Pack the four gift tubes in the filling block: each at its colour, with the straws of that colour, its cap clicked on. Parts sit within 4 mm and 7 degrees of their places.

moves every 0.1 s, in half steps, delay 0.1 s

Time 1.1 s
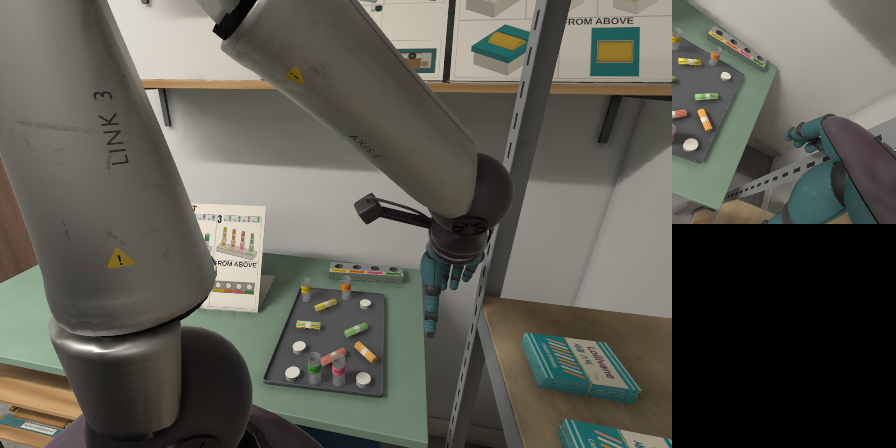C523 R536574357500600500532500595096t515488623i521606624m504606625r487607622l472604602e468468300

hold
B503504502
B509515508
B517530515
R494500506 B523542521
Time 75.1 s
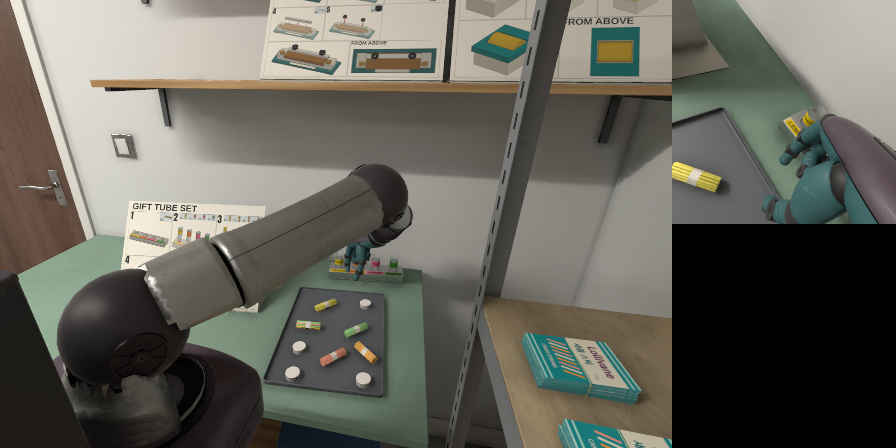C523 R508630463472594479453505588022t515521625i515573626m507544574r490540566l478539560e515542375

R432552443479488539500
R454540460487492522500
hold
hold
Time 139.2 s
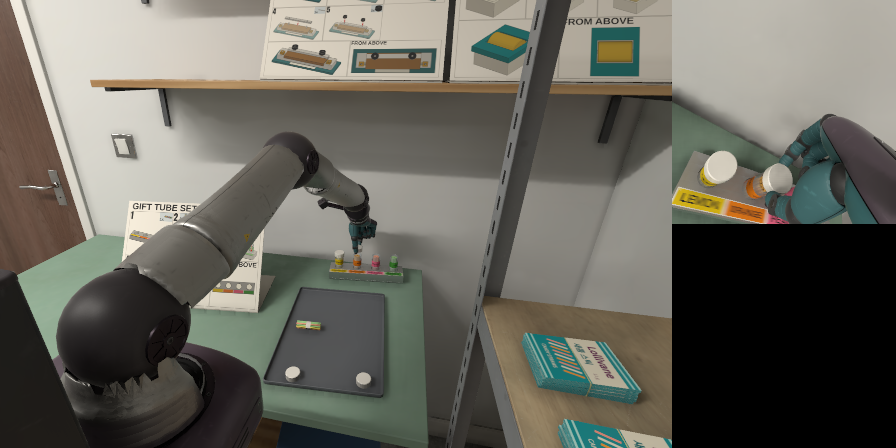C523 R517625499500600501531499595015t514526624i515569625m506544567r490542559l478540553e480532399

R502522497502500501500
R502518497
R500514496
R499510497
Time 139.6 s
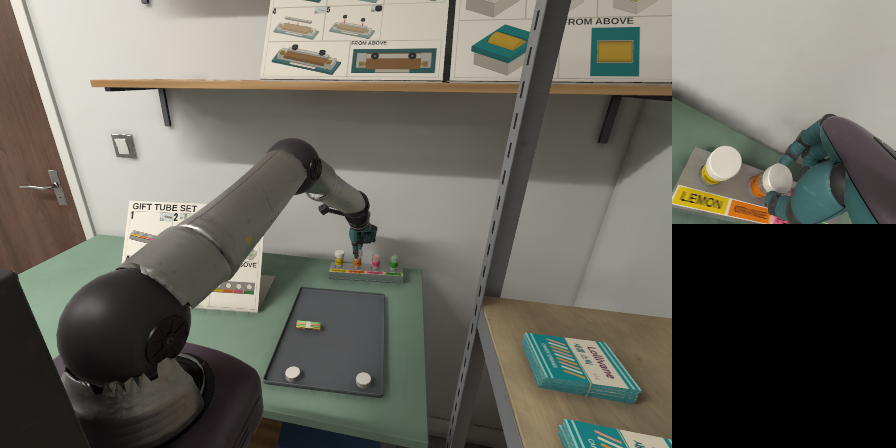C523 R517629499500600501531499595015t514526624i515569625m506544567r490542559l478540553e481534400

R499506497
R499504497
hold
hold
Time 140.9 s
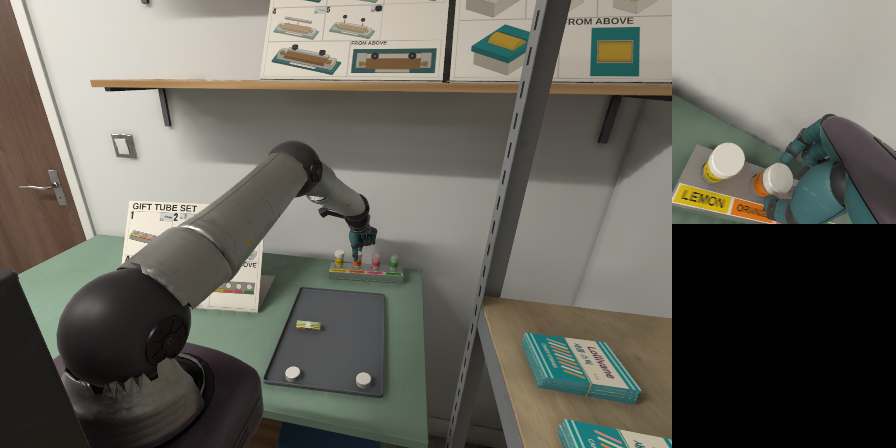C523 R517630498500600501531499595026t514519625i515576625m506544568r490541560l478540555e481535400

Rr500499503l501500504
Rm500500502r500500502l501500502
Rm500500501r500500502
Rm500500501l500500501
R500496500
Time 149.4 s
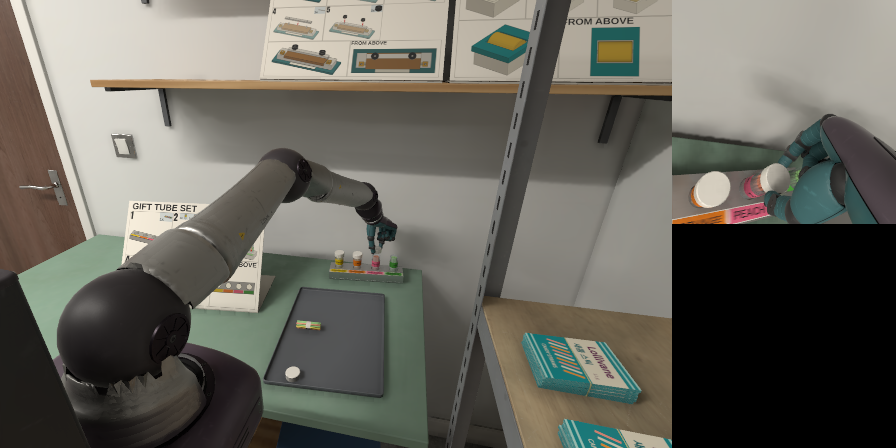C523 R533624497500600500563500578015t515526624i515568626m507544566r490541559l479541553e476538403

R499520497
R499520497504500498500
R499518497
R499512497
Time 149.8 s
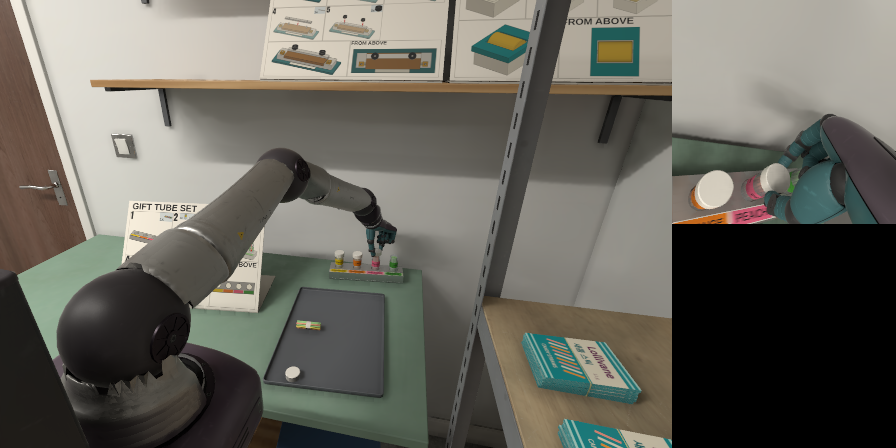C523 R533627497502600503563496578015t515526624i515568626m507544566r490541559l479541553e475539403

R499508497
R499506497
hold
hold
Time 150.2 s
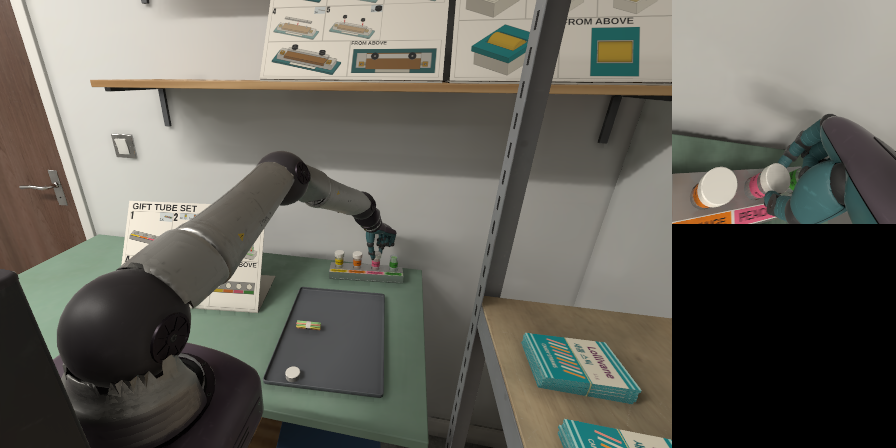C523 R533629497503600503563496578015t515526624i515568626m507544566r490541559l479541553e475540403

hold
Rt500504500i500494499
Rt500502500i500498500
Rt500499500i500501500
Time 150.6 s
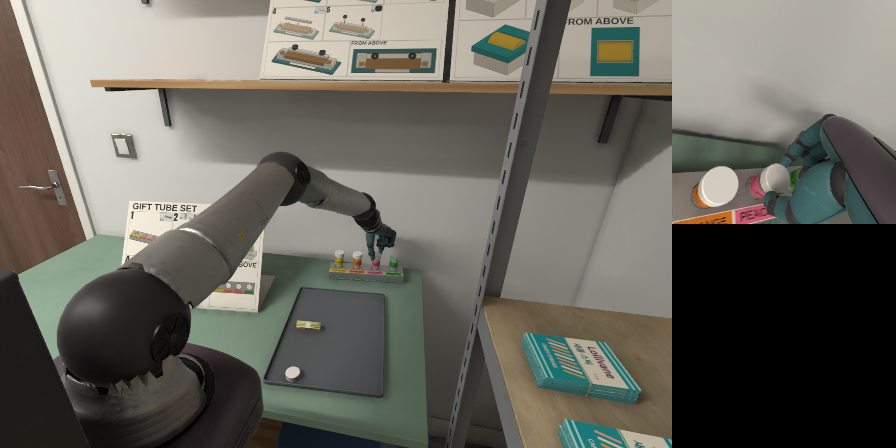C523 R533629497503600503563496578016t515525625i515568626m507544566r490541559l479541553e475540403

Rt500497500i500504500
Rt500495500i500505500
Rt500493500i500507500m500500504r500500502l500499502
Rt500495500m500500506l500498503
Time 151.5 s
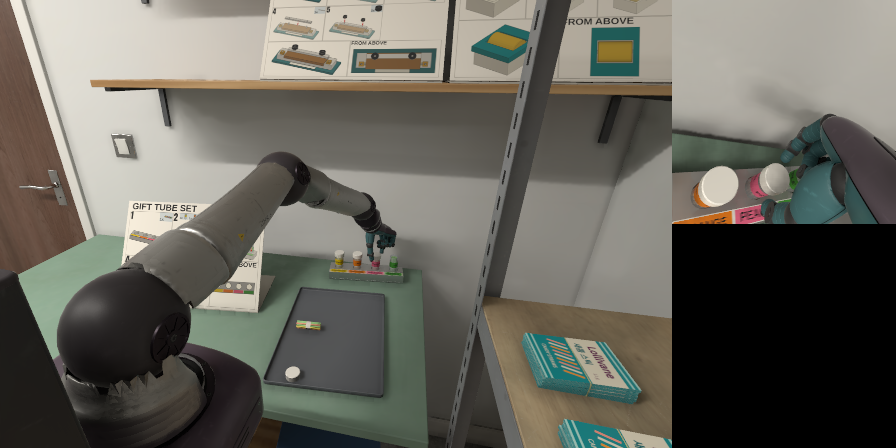C523 R533629497503600503563496578027t515517625i515576625m507544574r490541563l479539558e475540403

Rr500500502l500500501
Rr500500502
hold
R501494498r500499501
R499488497r500499501
R497464493
R491442483500502500500
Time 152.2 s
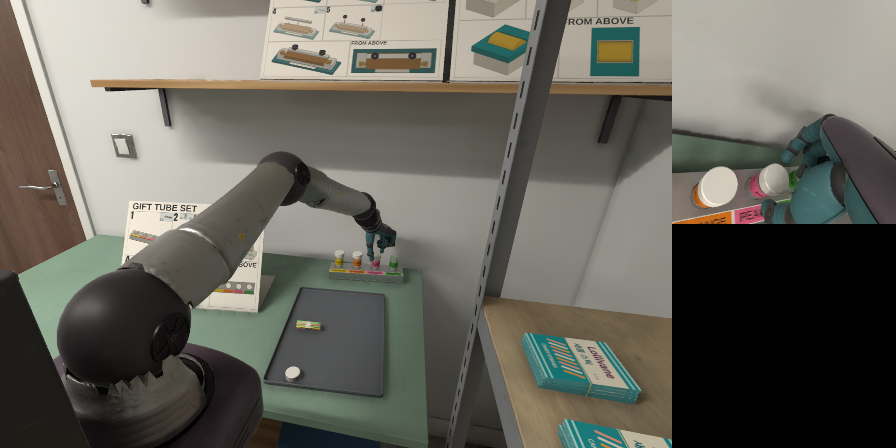C523 R533628497503600503563496578027t515517625i515576625m507544574r490540566l479539559e475539403

R473440451501508503500
R457458413502516504500
R438484378503524507500
R429504359505530508500
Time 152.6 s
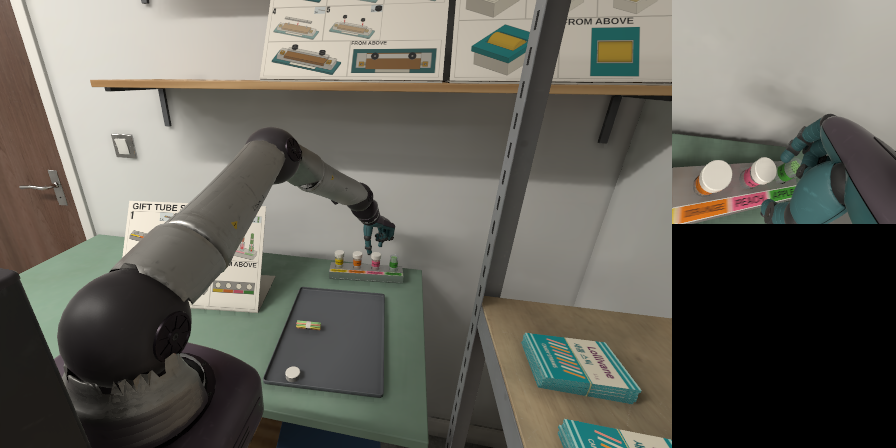C523 R528620488501600504567496574027t515517625i515576625m507544574r490540566l479539559e466521400

R423518349506534509500
R422526343506538509500
R422528343508540510500
R422530343509542508500
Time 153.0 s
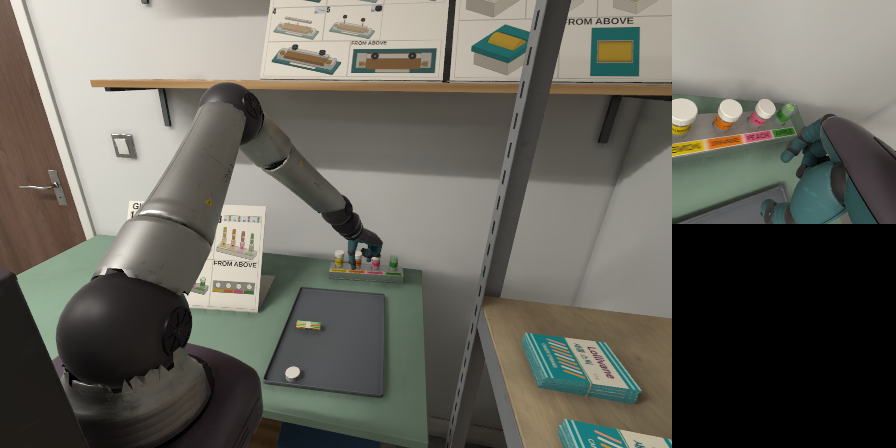C523 R515623464498600508580497560028t515517625i515576625m507544574r490540566l479539559e450508395

R422530343509542508500
R422530343509542508500
R422528343510542506500
R422530343510542506500e431488479
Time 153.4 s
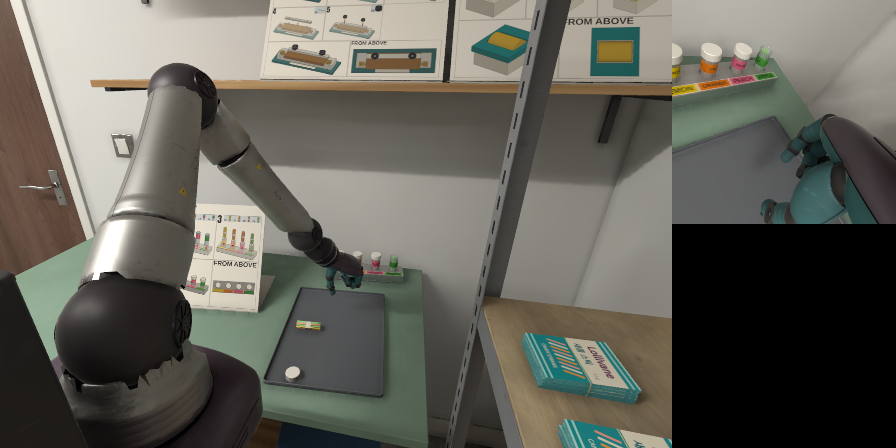C523 R500628435496599516593498536028t515517625i515576625m507544574r490540566l479539559e436504391

R422530343509540505500e440492483
R422530343510538503500e450498486
R424530347510534503500e453508493
R428528356508528502500e461518500
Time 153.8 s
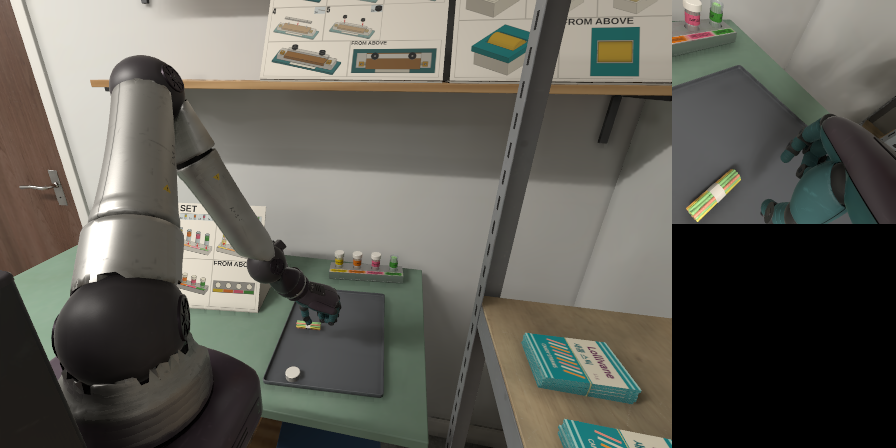C523 R488633412498597522599499516028t515517625i515576625m507544574r490540566l479539559e426503389

R441530381506522501500
R457530409503516502500
R474526442
R488516469
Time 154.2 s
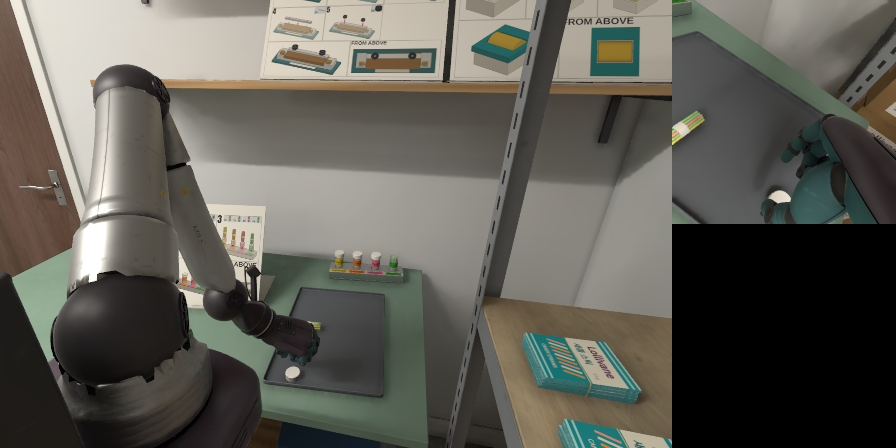C523 R478638393500597526600499503028t515517625i515576625m507544574r490540566l479539559e422508391

hold
hold
hold
hold
hold
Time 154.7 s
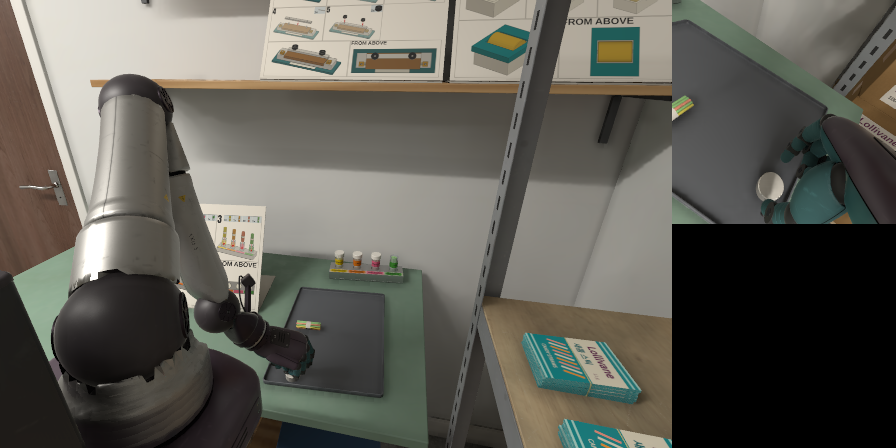C523 R477639391500597526600500502028t515517625i515576625m507544574r490540566l479539559e422509392

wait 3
R501510498
R501520498
R501528498
R501528498
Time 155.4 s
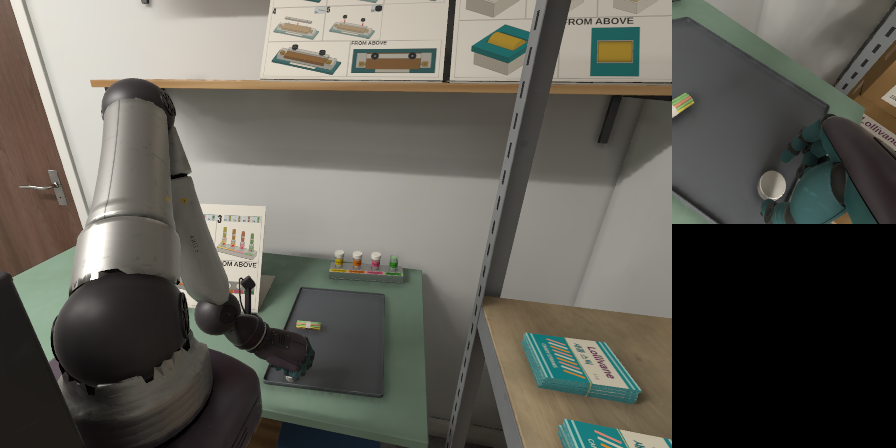C523 R477642391500597526600500502028t515517625i515576625m507544574r490540566l479539559e423512394

R501524498
R501518498
hold
hold
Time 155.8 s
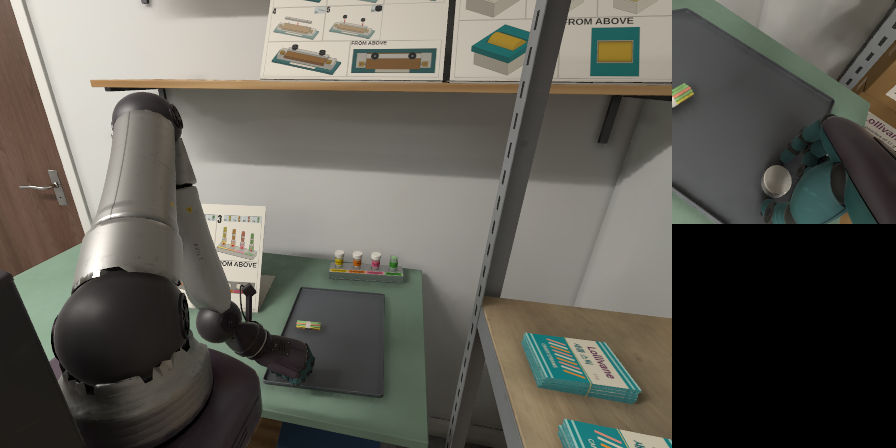C523 R477645391500597526600500502028t515517625i515576625m507544574r490540566l479539559e423516396

hold
Rt500506500i500496501
hold
Ri500495500
Rt500505500i500493500
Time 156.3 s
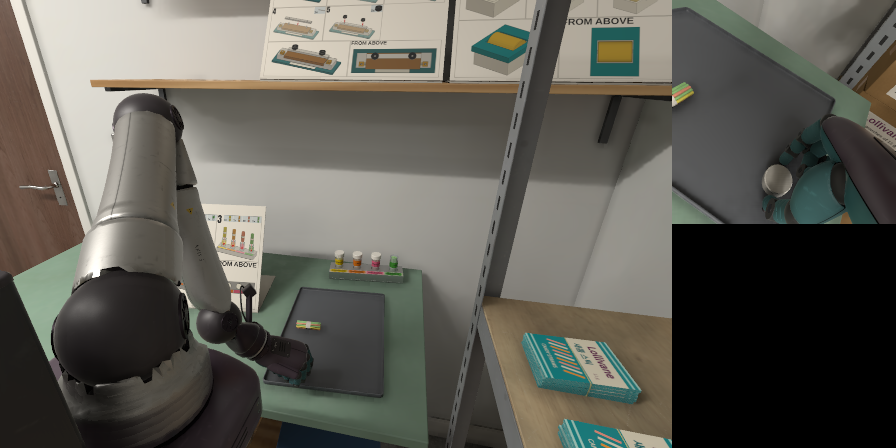C523 R477645391500597526600500502021t515522625i515572626m507544574r490540566l479539559e423516396

Rt500505500i500493500
Rt500505500i500494500
Rt500503499i501496499
Rt500507498i501493498m500500498r500500498l500501498
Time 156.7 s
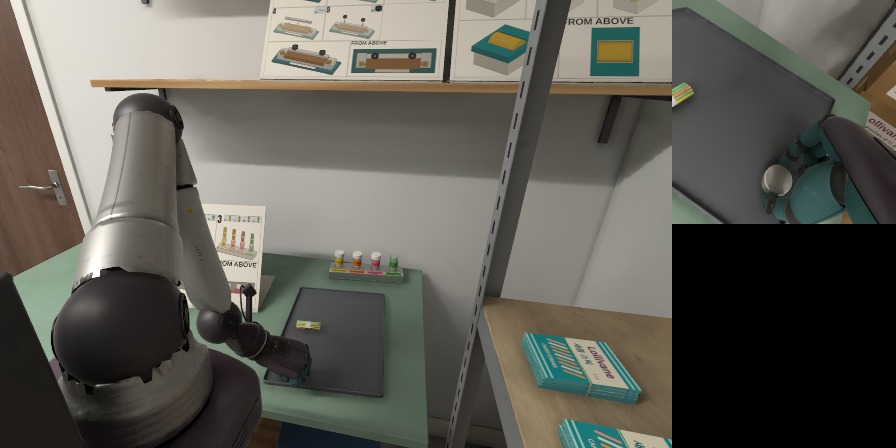C523 R477645391500597526600500502016t515524625i515568626m507544574r490540566l479539559e423516396

Rm500500497r500500497
Rt500508498i500492498m500500497r500500497l501500497
R501500498m500500497r500500497l501501498
Rm500500497r500500497l500501498
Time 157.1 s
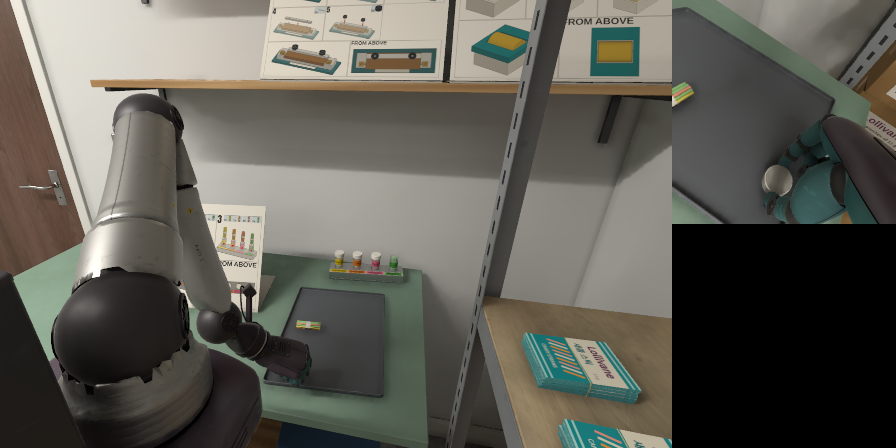C523 R477645391500597526600500502016t515525624i515567626m507544570r490540562l479539556e423516396

hold
Rm500500497r500501498l500500498
hold
R505486503
R509460508
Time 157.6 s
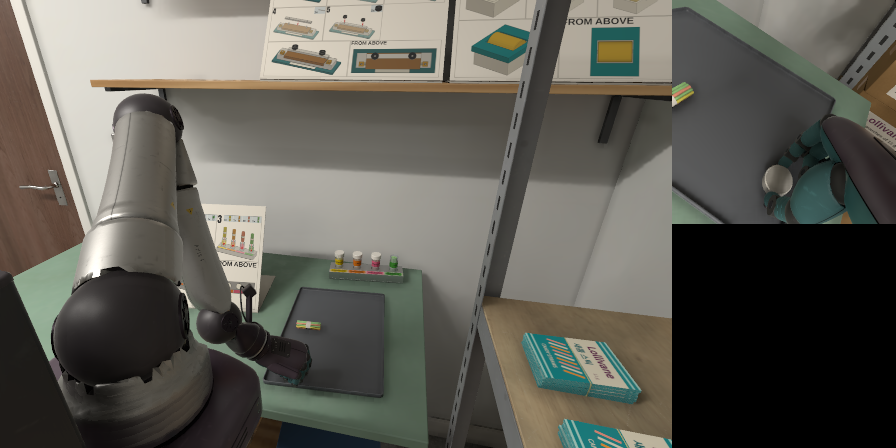C523 R477644392500597526600500502016t515525624i515567626m507544566r490541559l479540554e423516396

R527442533500496500500
R550440568500492500500
R574452603500488500500
R587464623500484500500
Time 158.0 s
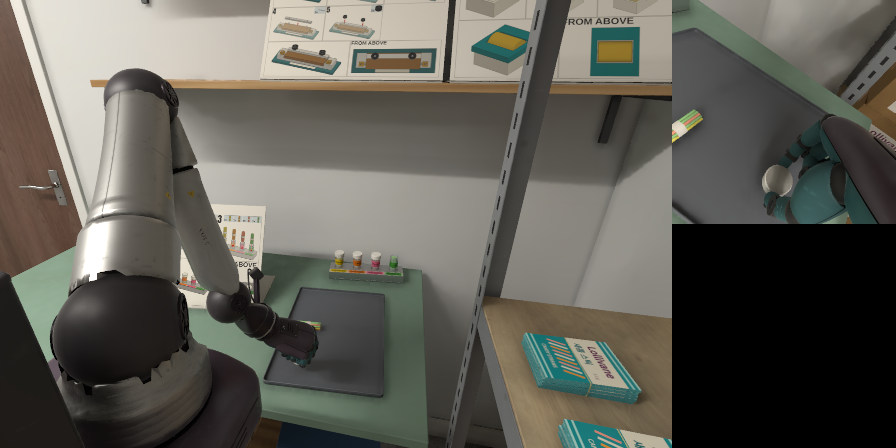C523 R483636401498597526600500506016t515525624i515567626m507544566r490541559l479540554e427505391

R591472627500482500500
R593474628501480498500
R593476628501480498500
R594478631501478498500
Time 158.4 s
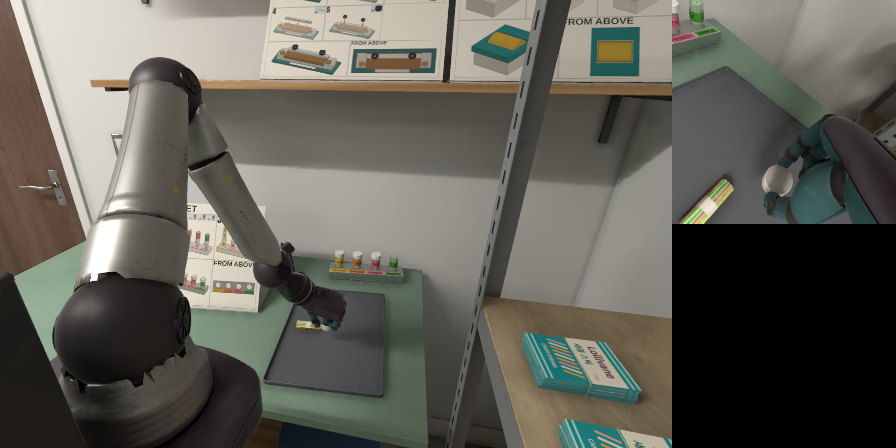C523 R500632426495597525598500519016t515525624i515567626m507544566r490541559l479540554e438503392

R594478631500478500500
R594478631502478501500
R593476628502478501500
R591476627503478499500
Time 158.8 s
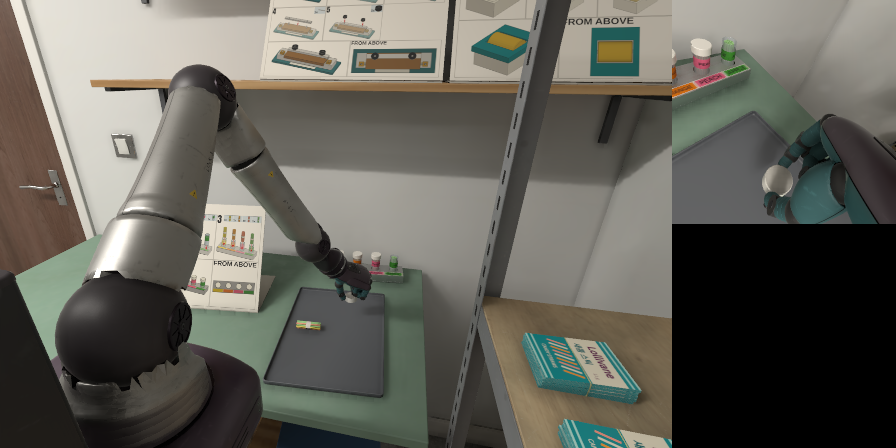C523 R516628449492597524595500531016t515525624i515567626m507544566r490541559l479540554e452506394

R592476630503478499500
R591478632503478499500
R591478632500480500500
R590478629500480500500
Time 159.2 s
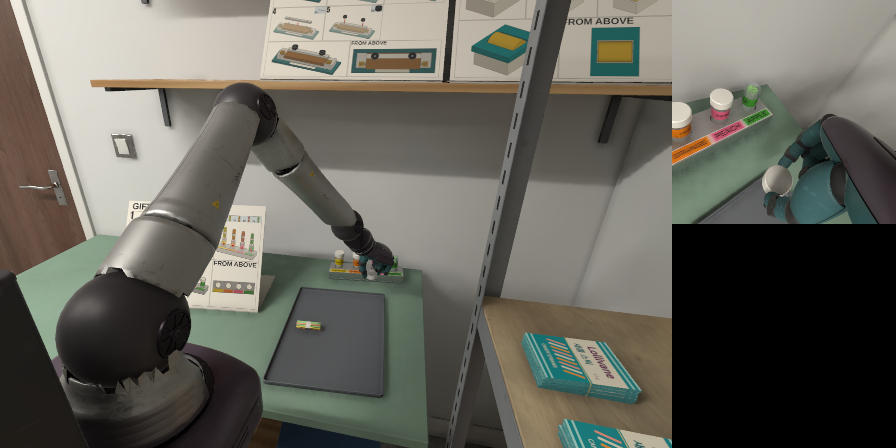C523 R530625468489597523591500542016t515525624i515567626m507544566r490541559l479540554e467514397

R586478624502482501500
R580482616503484499500
R568490600503488499500
R550502577
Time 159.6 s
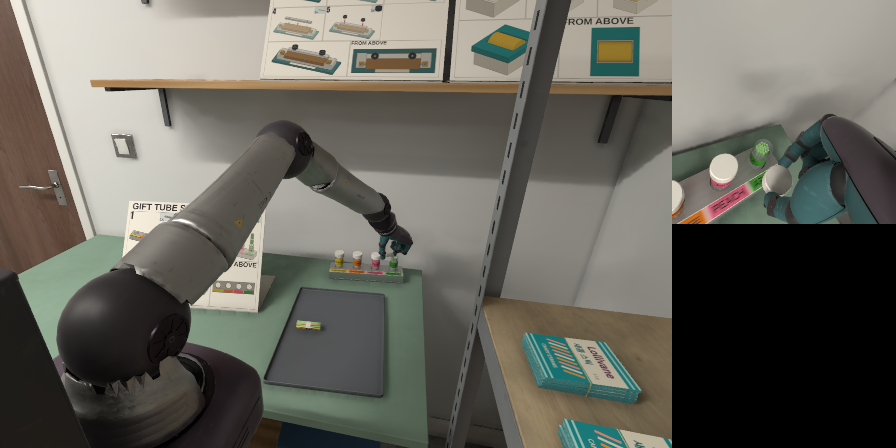C523 R544622488487597522586500550016t515525624i515567626m507544566r490541559l479540554e480531399

R531508549
R513508524
hold
hold
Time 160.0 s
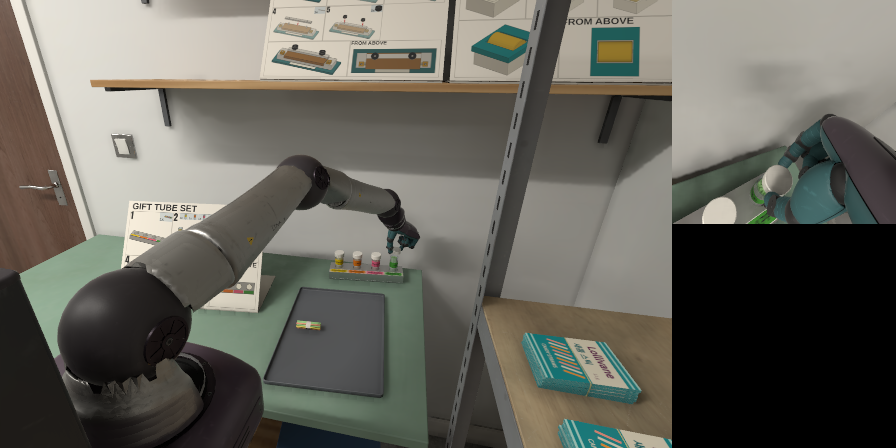C523 R548623495487597522586500551016t515525624i515567626m507544566r490541559l479540554e484541400

hold
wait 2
R498498496
R495498497
hold
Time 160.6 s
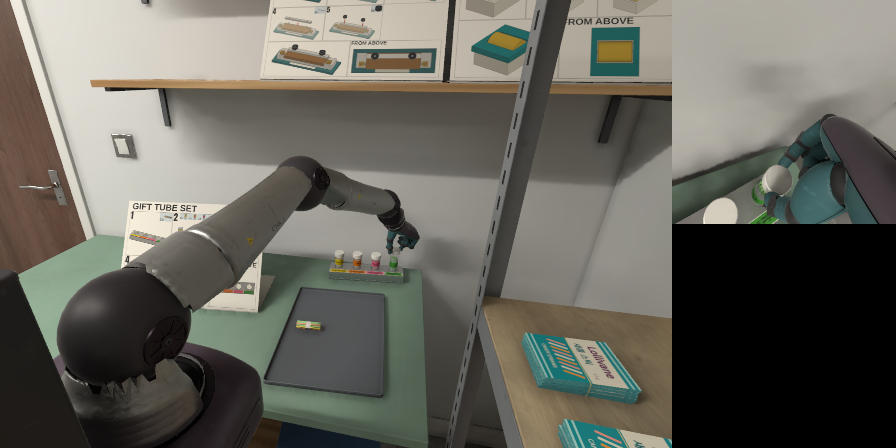C523 R548623495487597522586500551016t515525624i515567626m507544566r490541559l479540554e483541400

R497498498500498500500
R499498497
hold
hold
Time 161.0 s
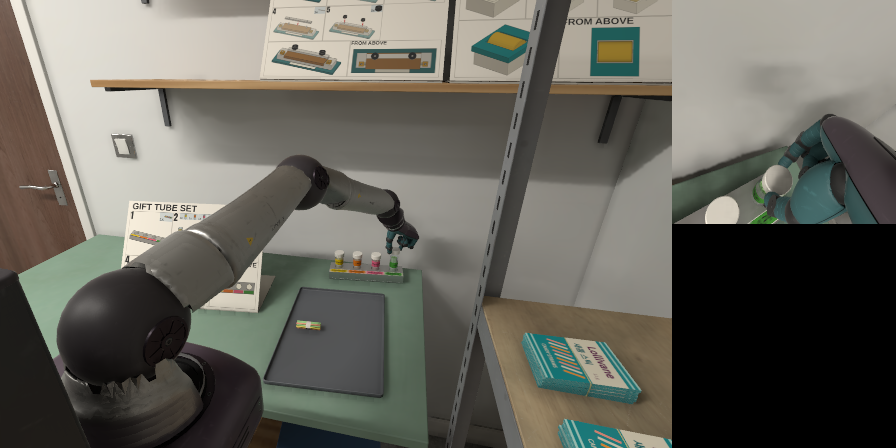C523 R547623495487597522585500552016t515525624i515567626m507544566r490541559l479540554e484541400

R498506499503500499500
R497514501504500498500
R497522501
R497520501
R498516499
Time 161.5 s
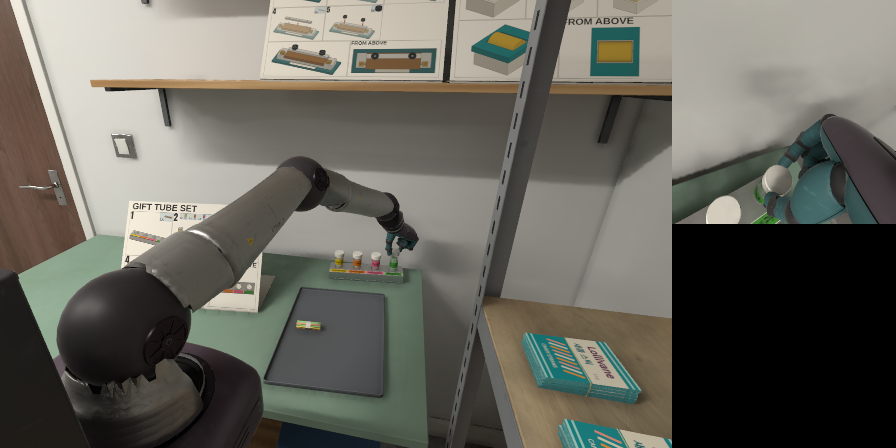C523 R547626495488596523585498552016t515525624i515567626m507544566r490541559l479540554e483543400

R498512499
R499510497
R499508497
hold
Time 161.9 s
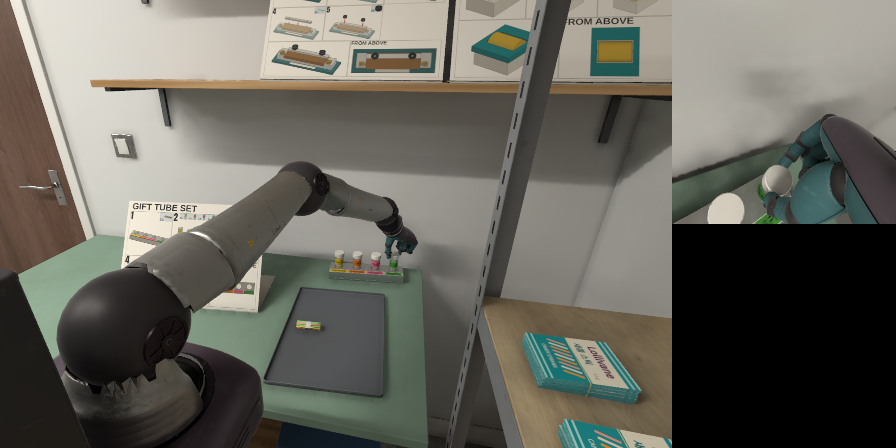C523 R547629496488596524585498552016t515525624i515567626m507544566r490541559l479540554e484544401

hold
hold
hold
Rt500505499i501494499
Rt500502500i500498500
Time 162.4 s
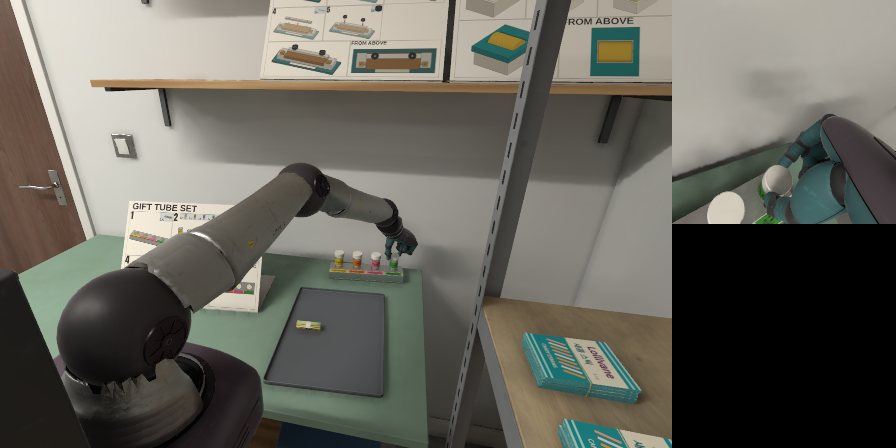C523 R547629496488596524585498552016t515525624i515567626m507544566r490541559l479540554e484545401

Rt500499500i500501500
Rt500497500i500503500
Rt500495500i500505500
Rt500494500i500507500m500500502r500500502l500500502
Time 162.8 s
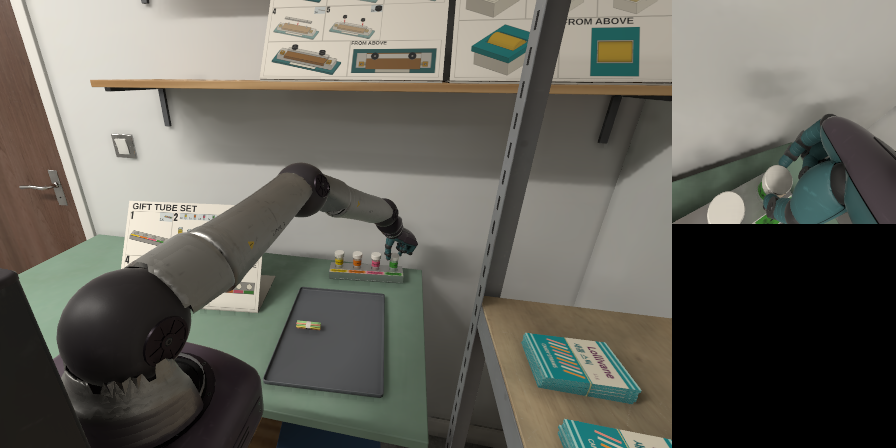C523 R547629496488596524585498552021t515521624i515571626m507544566r490541559l479540554e484544401

Rt500497500i500504500m500500506l501498503
hold
Rt500501500m499500505r500500502l500499503
Rl500500502
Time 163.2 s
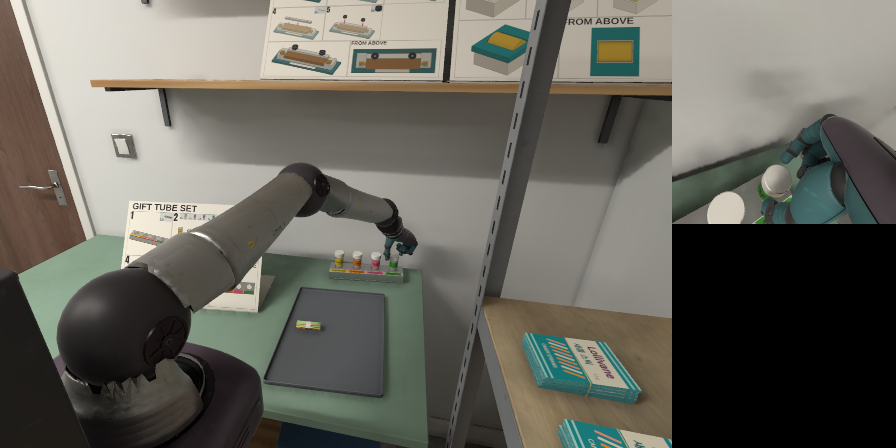C523 R547629496488596524585498552025t515519624i515575626m506543573r490541562l479538557e484544401

Rr500500502
Rr500500502l500500501
hold
R499494497r500500502l500501501
R499488497
R499474497r500499501
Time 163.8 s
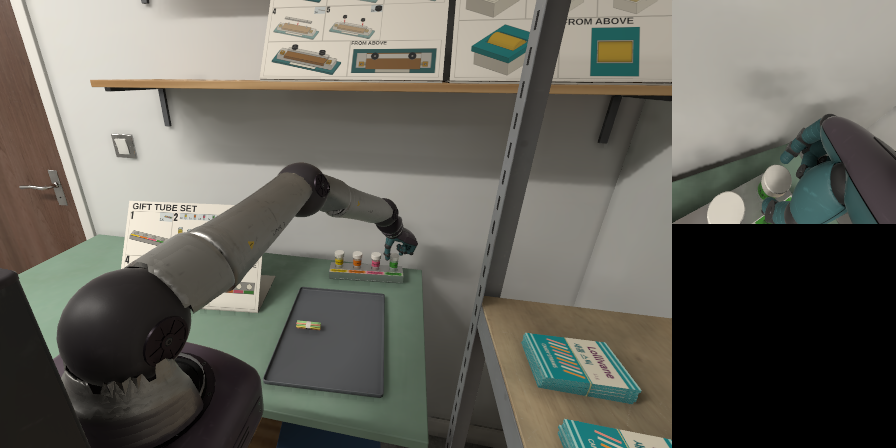C523 R547628496488596524585498552025t515519624i515575626m506543574r490541566l479539559e484544401

R498462499
R498448499
R499444497
R499456497
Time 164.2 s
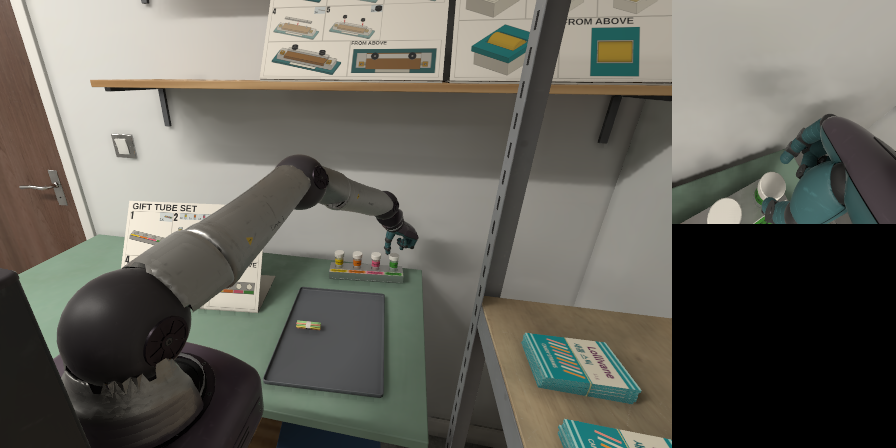C523 R547620496488596524585498552025t515519624i515575626m506543574r490540566l479539559e483539400

hold
hold
hold
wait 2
Rt502516500i505489500m500497504
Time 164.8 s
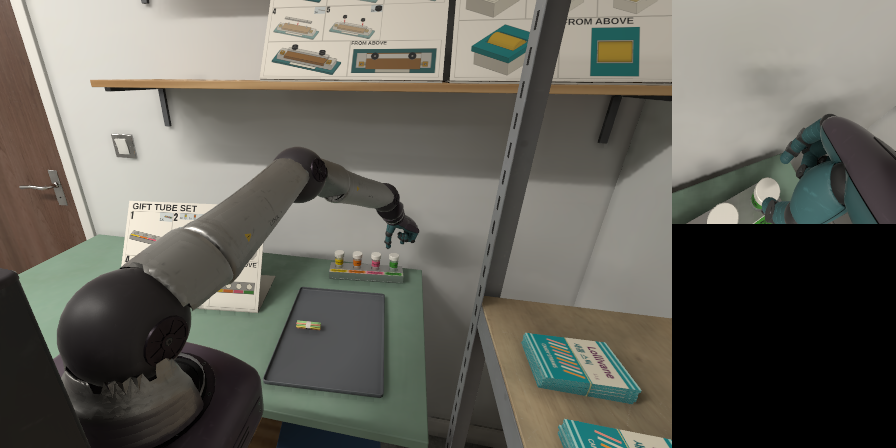C523 R547619496488596524585498552025t515519624i515575626m506543574r490540566l479539559e483537400

Rt501517500i505493501m500501508
Rt501516500i504493501m500502508
Ri503493500m500502507
Ri502491500m500500505
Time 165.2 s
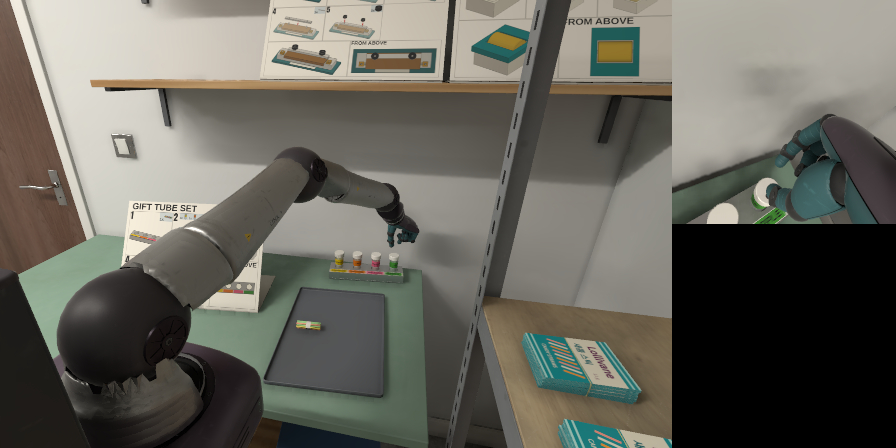C523 R547619496488596524585498552004t516536625i520567627m506544582r490540566l479539559e483537400

Ri500490499m500499505
Ri499493499m500499504
Rm500499505
Ri500498499m500499505
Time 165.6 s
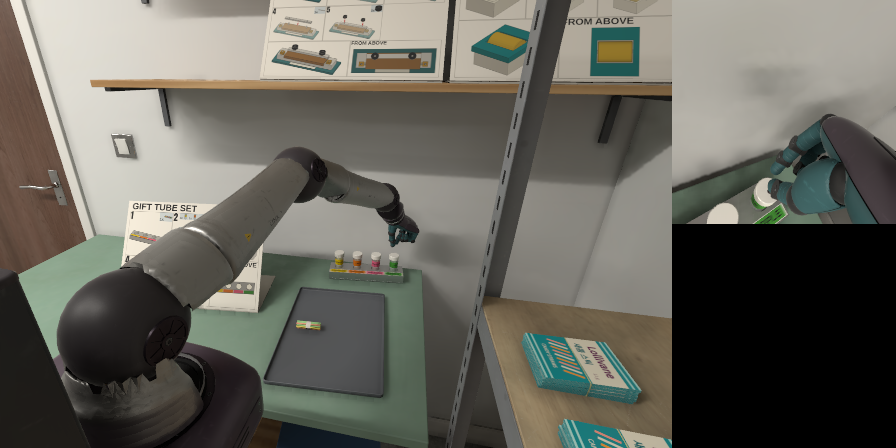C523 R547619496488596524585498552000t517538625i521555626m506543589r490540566l479539559e483537400

Rm500499505
Rm500500505
Rm500500505
Rm499500505
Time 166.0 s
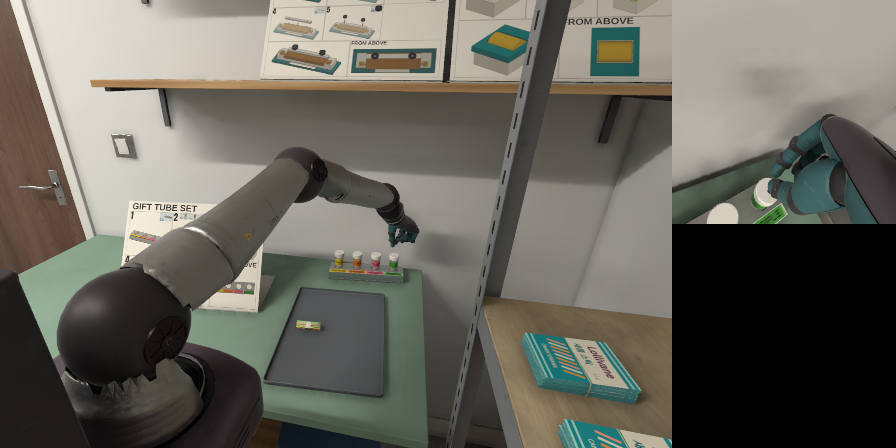C523 R547619496488596524585498552000t517538625i521554625m506542596r490540566l479539559e483537400

Rm499500505
R499498497500502500500m500501505
Rm500501505
R501500498498504503500m500501505
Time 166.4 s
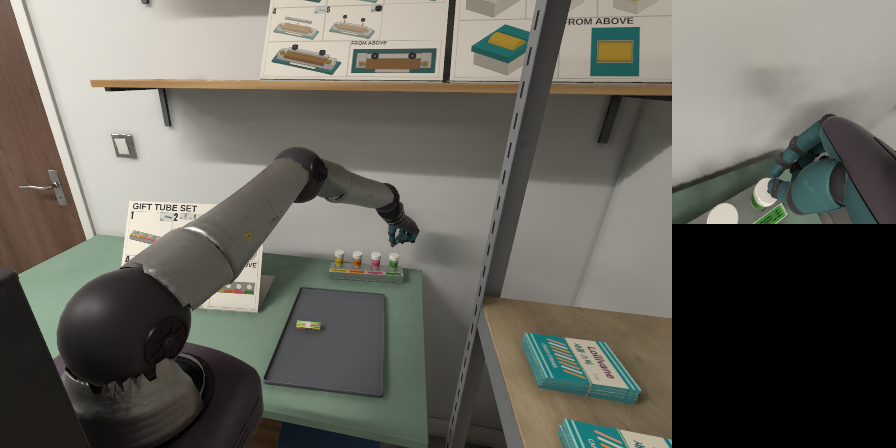C523 R547618496488596524586498551000t517539625i521554625m505543603r490540566l479539559e482537400

R501502498496508507500m500501505
R504510498495510509500m500501505
R502520497495510509500m500502505
R501528498496508507500m500502505
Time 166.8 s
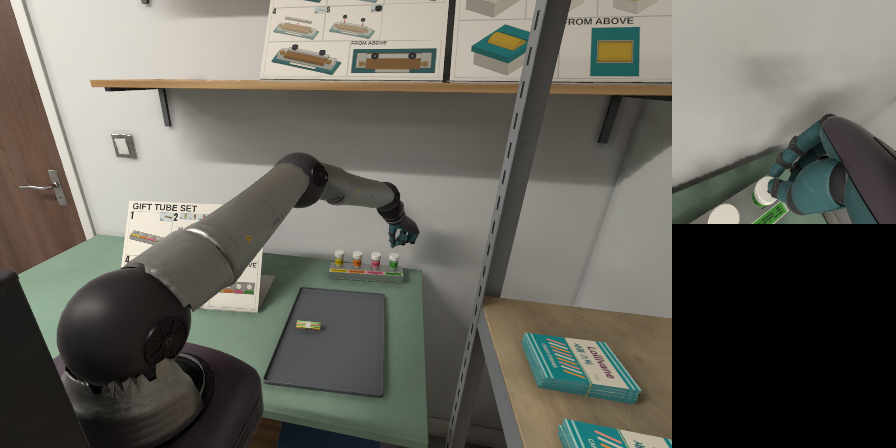C523 R548620496485596522588503547000t517539625i521554625m505544610r490540566l479539559e483541400

R499532497m500502505
R499530497m499502505
R499526497m499503504
R499522497m500503504
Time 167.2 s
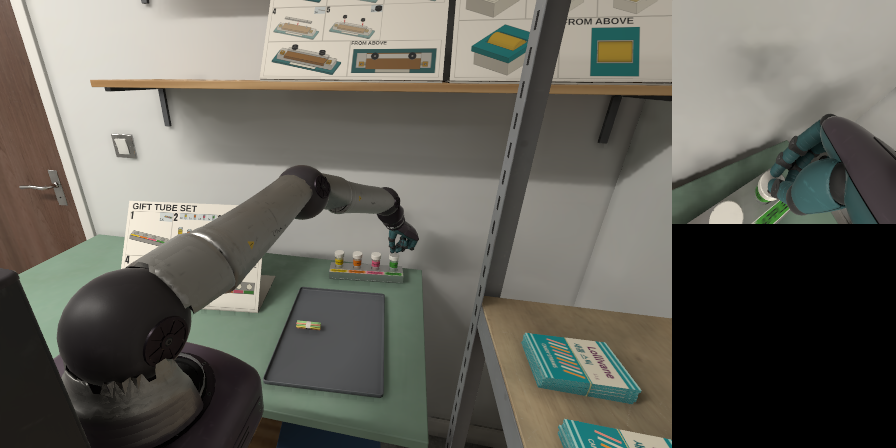C523 R548625496484596521589505545000t517539625i521554625m504547617r490540566l479539559e484546401

R498522496m500503504
R498520496m500503504
R496526495t499501499m500503504
R496528495t499502499m500503504
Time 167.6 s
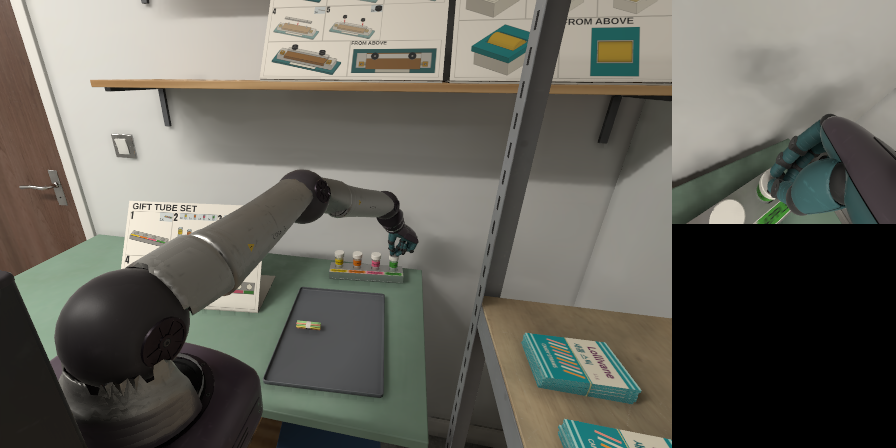C523 R547627496484596522589505545000t517538625i521553625m504551621r490540566l479539559e484548401

Ri500502501m499503504
Rt498504499m499504504
Rt498505499m499506504
Rt498506499i501502501m499507505
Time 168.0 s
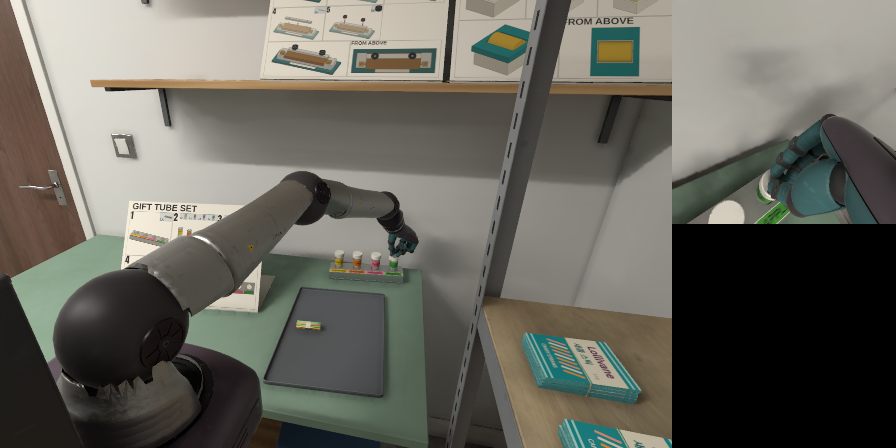C523 R548627496484596522589504546000t516539625i521555626m504551622r490540566l479539559e484548401

Rt497507499m499509505
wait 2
R500510496t496500499i499498499m500504504
R499492497497500501500t496499498m501504504
R493474500497494498500t496498497i499498498
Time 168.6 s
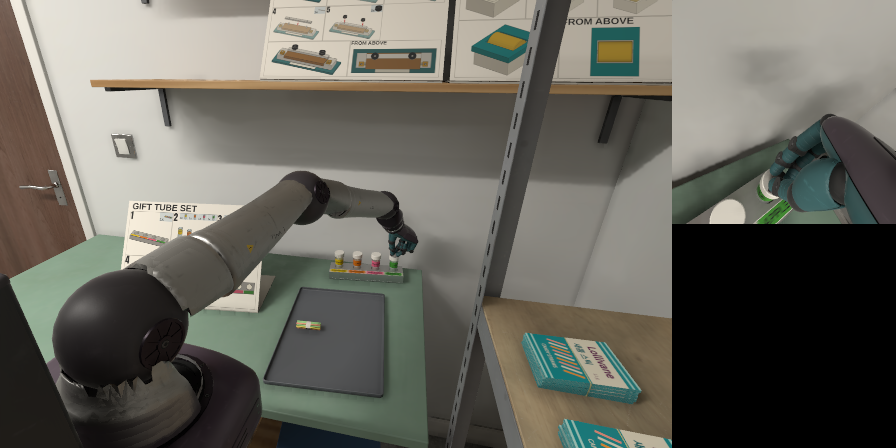C523 R547627496484596521589505545000t515540624i521554626m504551623r490540566l479539559e484548401

R477460503492486493500t498498498i500500499m501507505
R454458507485470486500t500500501i500501500m500508504
R431470510475456480500m499501500
R422492514471450478500m499497498
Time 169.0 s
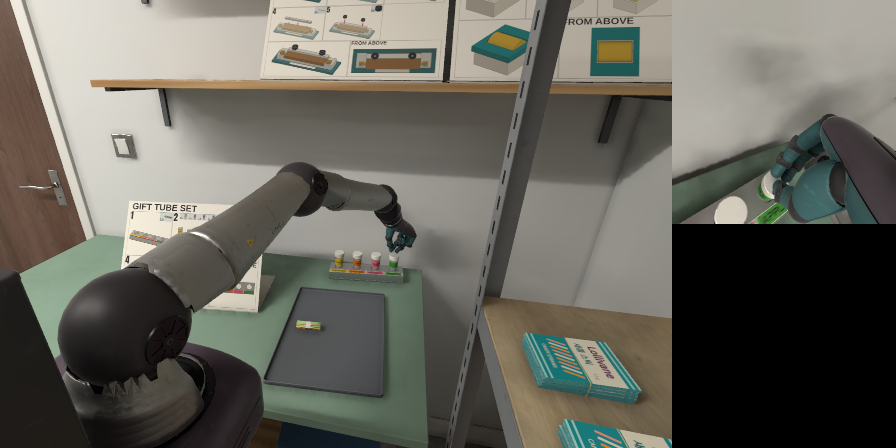C523 R542621497488599511582503557003t512539624i521554625m504559628r490540566l479539559e481542402

R427508512472454481500
R451520508480468486500
R476526502m500499499
R492526498
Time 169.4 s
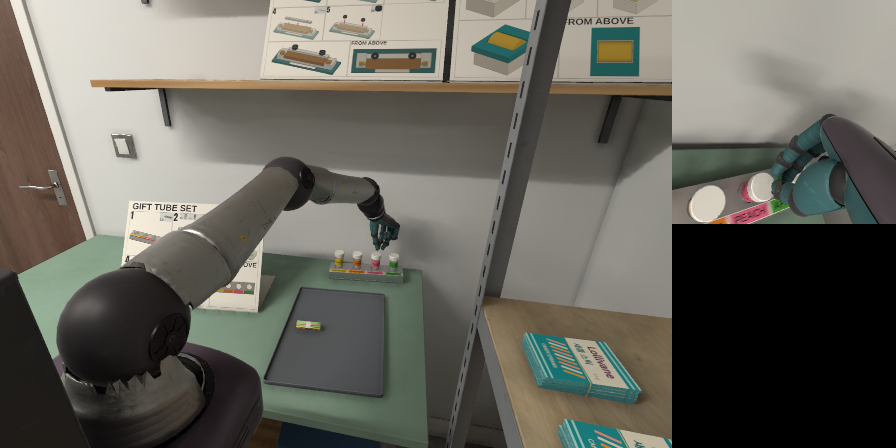C523 R532624498497600497568505573000t512539624i521554625m504555626r490540566l479539559e476544404

R500524496
R499522497
R499520495
R497524493t501500500i501500501
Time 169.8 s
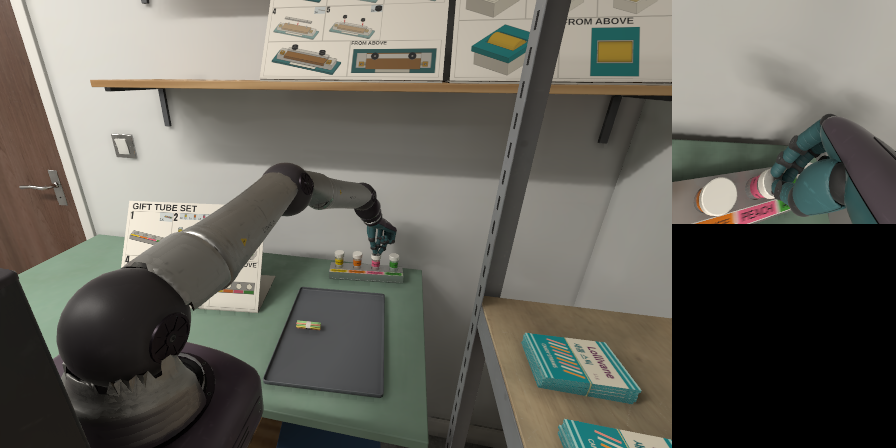C523 R532627498497600497568504573000t512539624i521554625m504554625r490540566l479539559e476546404

R497528493m500501501
Rt502501500i501500501m500501502
Rt502502500i500502501m500502502
R498526492t502503500i500505502m500504503
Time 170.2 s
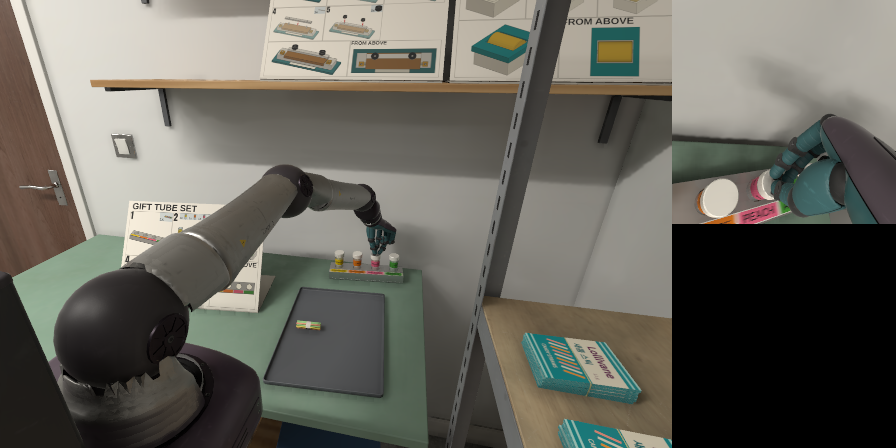C523 R532627498498600497568504573000t513538624i521552625m504553625r490540566l479539559e476547404

Rt503504500i500507502m499505503
Rt504504499i500508501m499506503
hold
hold
